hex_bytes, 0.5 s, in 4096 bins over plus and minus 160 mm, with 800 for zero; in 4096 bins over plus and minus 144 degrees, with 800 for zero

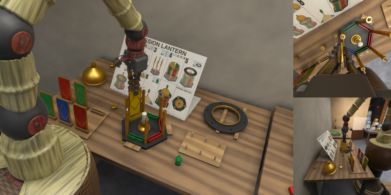R -16 756 934, 0 100 0, 57 0 -82, 5. Base. Camera 929, 3 65 76, 100 -4 0

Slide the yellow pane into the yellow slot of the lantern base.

80082387F800800800FF2800800800
